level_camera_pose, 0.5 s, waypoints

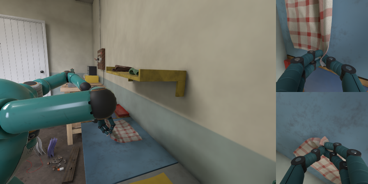R -143 362 700, 29 95 13, -91 23 36, 0, tips 0 -1 145, 12 13 144, -12 9 150. L -252 360 925, 40 90 18, -84 44 -33, 0, tips 0 7 146, 12 -6 148, -12 -3 147. Base. Camera 427, 1 18 98, 100 -4 0
R464590425529595513409523536000t500500500i500500500m500500500 L437590481540590518416544467000t500500500i500500500m500500500 B500500500

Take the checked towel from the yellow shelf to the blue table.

R452601419510599504406508534000t500511494i500499500m500481491 L424601475530595513412532465000t500486493i500513494m500511495
